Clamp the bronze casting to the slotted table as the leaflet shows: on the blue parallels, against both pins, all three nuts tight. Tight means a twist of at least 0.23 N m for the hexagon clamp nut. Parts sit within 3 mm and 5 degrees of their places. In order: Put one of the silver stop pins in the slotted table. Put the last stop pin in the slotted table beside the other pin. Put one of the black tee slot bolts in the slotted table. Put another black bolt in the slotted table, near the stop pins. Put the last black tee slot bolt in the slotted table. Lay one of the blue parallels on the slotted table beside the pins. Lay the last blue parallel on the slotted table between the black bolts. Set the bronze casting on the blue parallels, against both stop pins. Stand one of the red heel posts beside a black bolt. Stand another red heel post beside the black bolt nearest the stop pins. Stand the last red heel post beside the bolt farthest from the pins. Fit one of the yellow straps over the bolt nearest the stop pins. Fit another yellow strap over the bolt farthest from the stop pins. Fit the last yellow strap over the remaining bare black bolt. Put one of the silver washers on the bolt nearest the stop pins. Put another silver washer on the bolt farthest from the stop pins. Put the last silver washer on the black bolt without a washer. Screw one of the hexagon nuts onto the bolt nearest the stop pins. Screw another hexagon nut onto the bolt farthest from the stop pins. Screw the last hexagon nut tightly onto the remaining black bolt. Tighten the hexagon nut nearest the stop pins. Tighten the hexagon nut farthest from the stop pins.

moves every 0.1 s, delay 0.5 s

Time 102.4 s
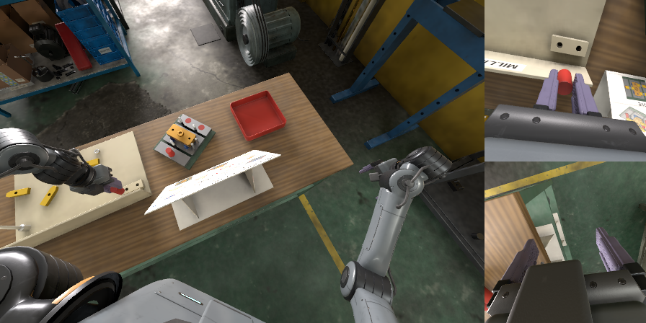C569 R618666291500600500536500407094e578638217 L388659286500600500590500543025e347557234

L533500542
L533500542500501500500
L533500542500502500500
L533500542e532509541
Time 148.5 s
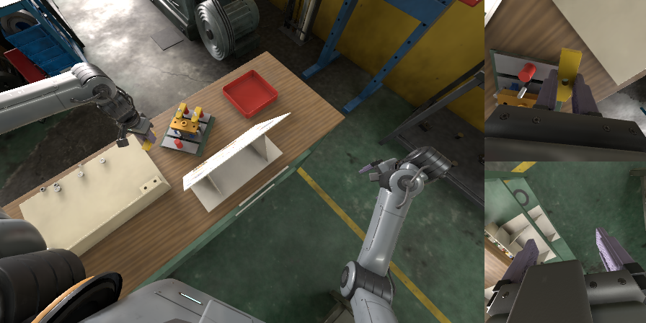C569 R618666289500600500535500406094e577639215 L409664336500600500403500523026e367566284

hold
hold
L504505499
L509512498
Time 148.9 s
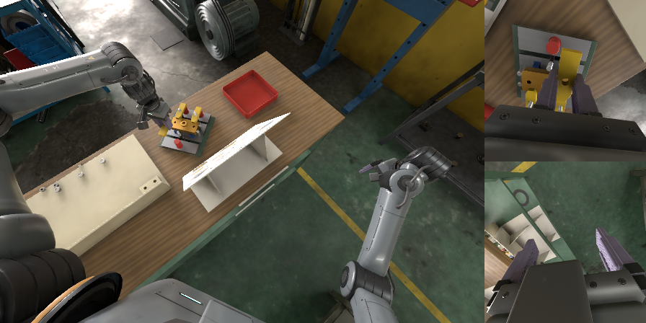C569 R618666289500600500535500406094e577639215 L424660348500600500403500526026e380564296

L513517497
L514519496
L509516497
L503512499e504503503
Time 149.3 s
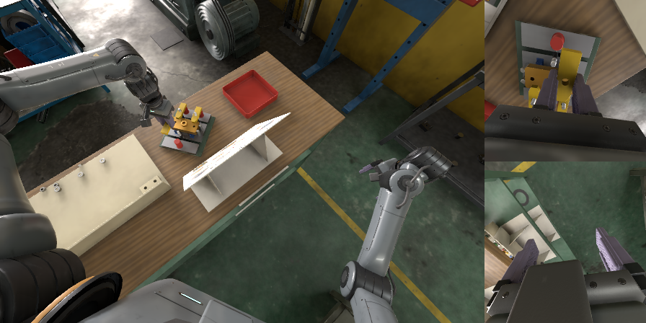C569 R618666289500600500535500406094e577639215 L425660349500600500404500526026e381564297

L500509500e503500502
L500507500
L500510500
L499513500
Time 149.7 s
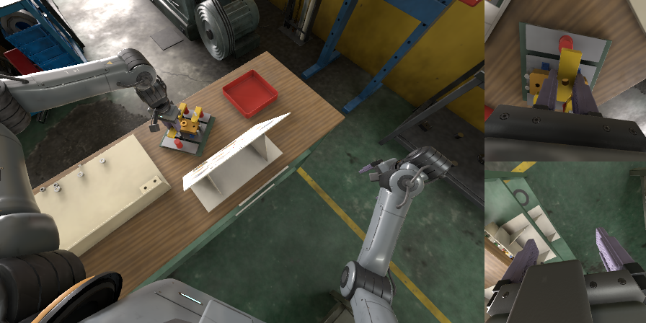C569 R618666289500600500535500406094e577639215 L430667348500600500404500526026e385567299

L500511501
L501508501
L500504500
hold
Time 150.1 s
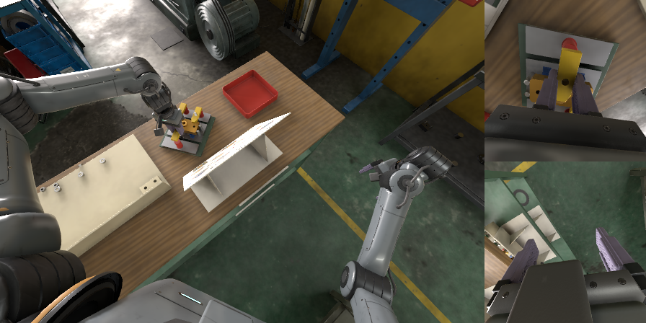C569 R618666289500600500535500406094e577638215 L431671348500600500404500526026e386568300

hold
L500501500500500500510
hold
hold
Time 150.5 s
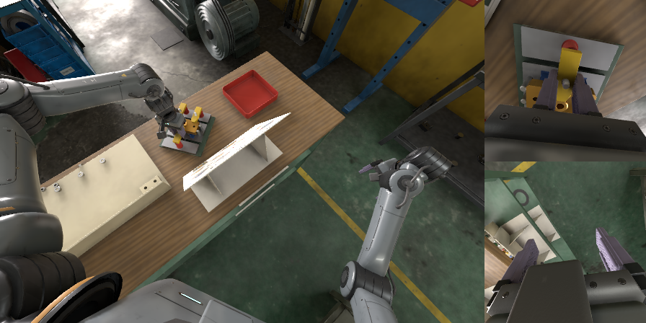C569 R618666289500600500535500406094e577639215 L431676348500600500404500526026e388571301

hold
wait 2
L499495500
L499487500
L495481499
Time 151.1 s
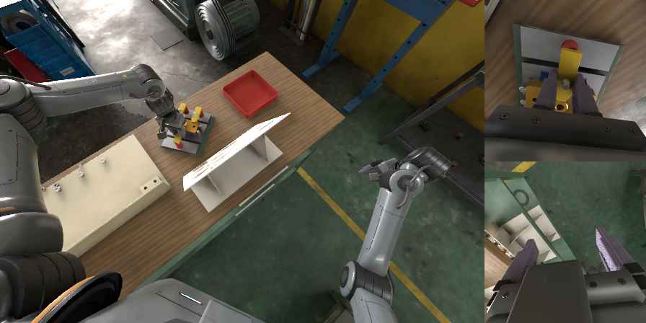C569 R618666289500600500535500406094e577639215 L431677348500600500404500526026e388571301

L487479496
L474484492
L461495488
L452504485
